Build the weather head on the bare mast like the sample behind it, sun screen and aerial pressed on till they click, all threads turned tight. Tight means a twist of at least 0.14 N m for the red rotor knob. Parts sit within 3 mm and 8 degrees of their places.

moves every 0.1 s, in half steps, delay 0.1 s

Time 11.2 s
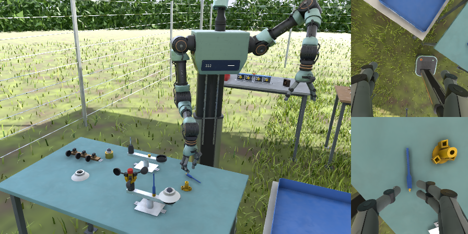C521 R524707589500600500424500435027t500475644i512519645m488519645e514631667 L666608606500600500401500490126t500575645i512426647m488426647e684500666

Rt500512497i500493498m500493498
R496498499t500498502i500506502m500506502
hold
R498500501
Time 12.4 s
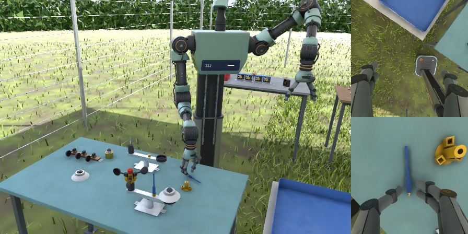C521 R524714589500600500424500435027t500478645i512521647m488521647e514631664 L666608606500600500401500490126t500575645i512426647m488426647e684500666

R500522500t500504500i500495500m500495500
R498512501t500504500i500495500m500495500
Rt500504500i500495500m500495500
R499502504t500504500i500495500m500495500
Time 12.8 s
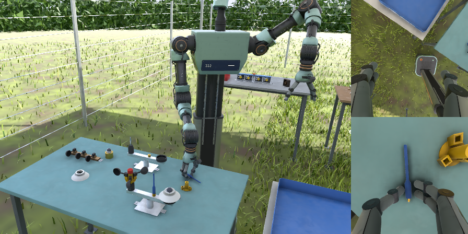C521 R524717589500600500424500435017t500482645i512516647m488516647e514631663 L666608606500600500401500490126t500575645i512426647m488426647e684500666

Rt500504500i500495500m500495500
Rt500504500i500495500m500495500
Rt500499500i500495500m500498500
Rt500503499i500498499m500498499
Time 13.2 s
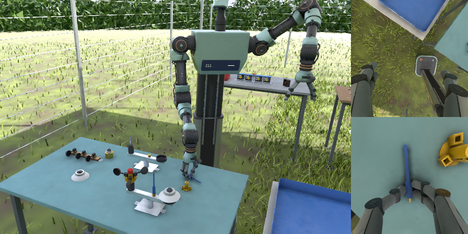C521 R524717589500600500424500435011t500484646i512512647m488513647e514631663 L666608606500600500401500490126t500575645i512426647m488426647e684500666

Rt500509496i500494497m500494497
Rt500515494i500491496m500490496
Rt500516493i500489495m500489495
R499496503
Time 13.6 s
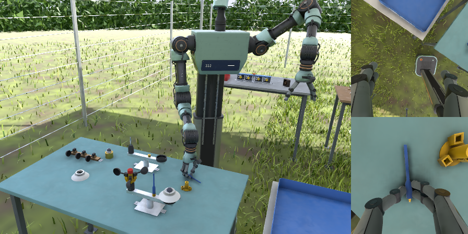C521 R524717589500600500424500435008t500486645i512511646m488512646e514631663 L666608606500600500401500490126t500575645i512426647m488426647e684500666

R497486503m500489496
R497472503
R493456504498494501500
R480432510497476509500
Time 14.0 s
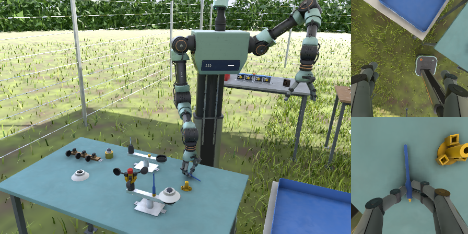C521 R523712589500600500425499433008t500486645i512511646m488511646e514631666 L666608605500600500401500490126t500575645i512426647m488426647e684500666

R462416520496454520500
R441418531496430533500
R422434539501414542500
R410448541511408549500
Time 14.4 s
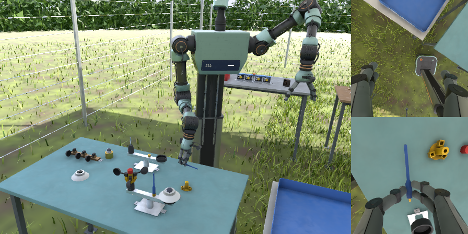C521 R510695596477597492472485405008t500486645i512511646m488511646e515632678 L666608606500600500401500490126t500575645i512426647m488426647e684500666

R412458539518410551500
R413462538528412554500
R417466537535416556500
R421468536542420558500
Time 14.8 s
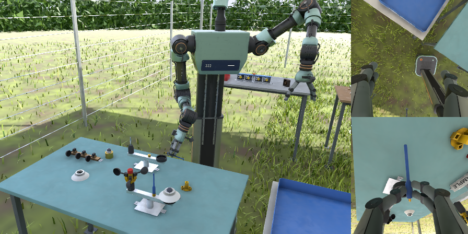C521 R493688602452587488528503404008t500486645i512511646m488511646e515631688 L666608606500600500401500490126t500575645i512426647m488426647e684500665

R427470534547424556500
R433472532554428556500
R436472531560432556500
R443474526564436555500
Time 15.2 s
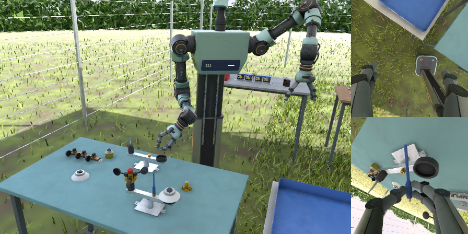C521 R479681609427567485560552439001t500491643i512508645m488508645e514629696 L666608606500600500401500490126t500575645i512426647m488426647e684500665

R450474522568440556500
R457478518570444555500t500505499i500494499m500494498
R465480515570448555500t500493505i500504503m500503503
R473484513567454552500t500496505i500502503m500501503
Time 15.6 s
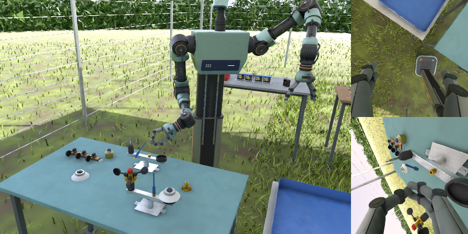C521 R469676612411541478540591507000t500494643i512505645m488505645e513628700 L666608606500600500401500490126t500575645i512426647m488426647e684500665

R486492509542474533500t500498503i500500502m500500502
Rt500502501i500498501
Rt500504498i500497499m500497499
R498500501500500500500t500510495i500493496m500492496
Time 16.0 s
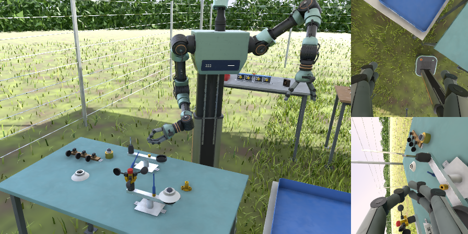C521 R468675613409535476530593521000t500494645i512505646m488505646e513627701 L666608606500600500401500490126t500575645i512426647m488426647e684500665

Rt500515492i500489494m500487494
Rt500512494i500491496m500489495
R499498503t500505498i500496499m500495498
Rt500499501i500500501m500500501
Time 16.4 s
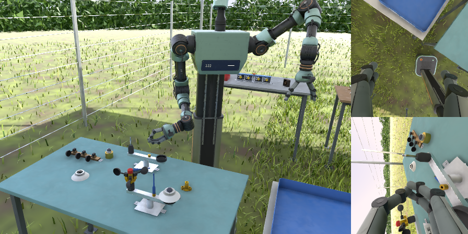C521 R468675613409535476530593521000t500496644i512503645m488502645e513627701 L666608606500600500401500490126t500575645i512426647m488426647e684500665

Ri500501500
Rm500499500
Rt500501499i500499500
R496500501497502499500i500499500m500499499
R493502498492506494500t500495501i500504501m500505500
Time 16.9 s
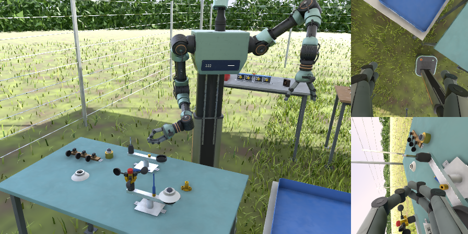C521 R468675613409535476530593520000t500495644i512504646m488503646e513627701 L666608606500600500401500490126t500575645i512426647m488426647e684500665

R487506492486510488500t500487501i500513501m500513500
R475514487476518476500t500484501i500517500m500517500
R464522486466526467500m500514500
R458532482459534456500t500493500
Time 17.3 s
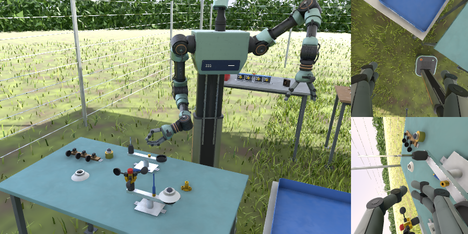C521 R463678610413545481545589501021t500480646i512518646m488518646e506629697 L666608606500600500401500490126t500575645i512426647m488426647e684500665

R456542480457540451500
R460544479458544446500
R467544481462546445500
R474542485466548446500
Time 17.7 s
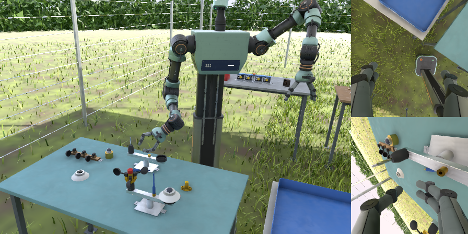C521 R456686607426566487566566464027t500477646i512521646m488521646e488628690 L666608606500600500401500490126t500575645i512426647m488426647e684500665

R479538488473550448500
R482532489477552448500
R482528491480556450500
R483522493482562451500
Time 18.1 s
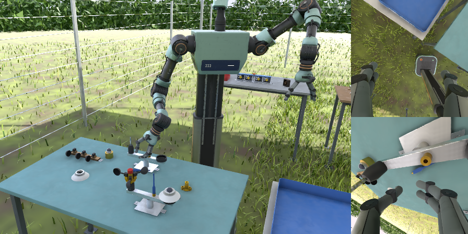C521 R452695604451587495564532430027t500477646i512521646m488522646e471623683 L666608606500600500401500490126t500575645i512426647m488426647e684500665

R483516493486568450500
R480514490486576450500
R477516488489576453500
R475526489490568461500
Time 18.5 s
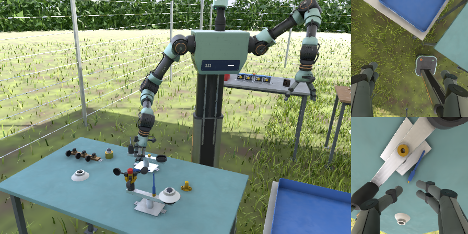C521 R449699602482598502527507404027t500477646i512521646m488522646e458615675 L666608606500600500401500490126t500575645i512426647m488426647e684500666

R481534492491554471500
R491534499495532485500
R499526503
R504514505499502498500
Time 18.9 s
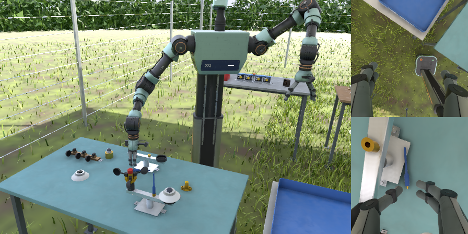C521 R446706600500600500495500400027t500477646i512521646m488522646e458614671 L665608606500600500401500490126t500575645i512426647m488426647e684500666

hold
hold
hold
hold
hold
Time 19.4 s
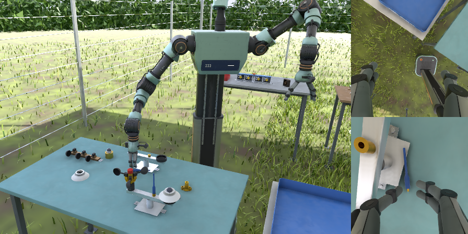C521 R446707600500600500495500400027t500477646i512521646m488522646e458614671 L666608606500600500401500490126t500575645i512426647m488426647e684500666

hold
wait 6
R501506502
R501516502500498500500
R503528501
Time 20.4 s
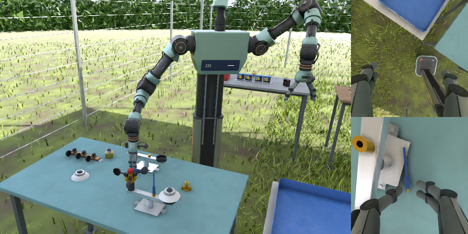C521 R446709600500600500496500400027t500477646i512521646m488522646e459615671 L666608606500600500401500490126t500575645i512426647m488426647e684500665

R503534501500498500500
R501534502
R498528501t500504500i500497500m500496500
R501518502t500505500i500496500
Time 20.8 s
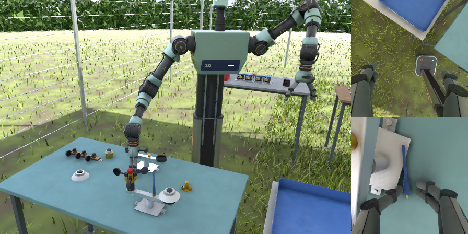C521 R446716600500600500497500400024t500479646i512520646m488520646e463618667 L666608606500600500401500490126t500575645i512426647m488426647e684500665

R501512502t500505500m500496500
Rt500505500i500496500m500495500
Rt500505500i500496500
Rt500505500i500496500m500495500
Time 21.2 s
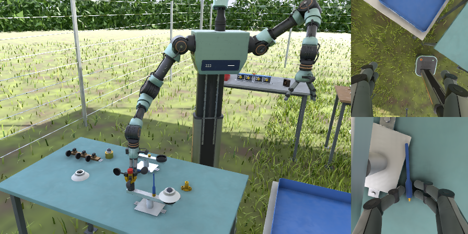C521 R446717600500600500497500400015t500483646i512516646m488515646e464618666 L666608606500600500401500490126t500575645i512426647m488426647e684500665

Rt500505500i500496500m500495500
Rt500505500i500496500m500495500
Rt500500499i500496500m500501500
Rt500504498i500498499m500497499
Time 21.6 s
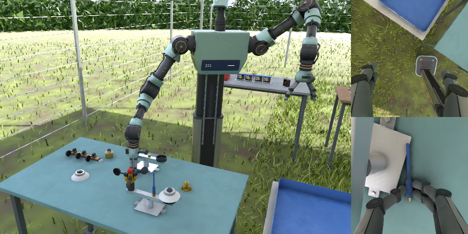C521 R446717600500600500497500400011t500485646i512513647m488513647e464618666 L666608606500600500401500490126t500575645i512426647m488426647e684500665

Rt500510496i500495498m500493497
Rt500515494i500492496m500490496
Ri500491496m500490496
hold
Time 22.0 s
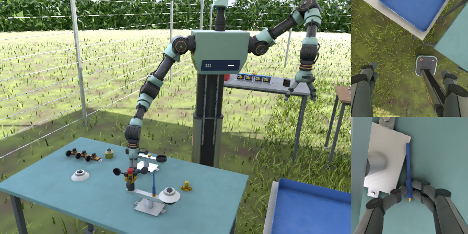C521 R446717600500600500497500400008t500487645i512513646m488512646e464618666 L666608606500600500401500490126t500575645i512426647m488426647e684500665

R500498500m500490496
R500492500
R499480496
R498468494
R499460492
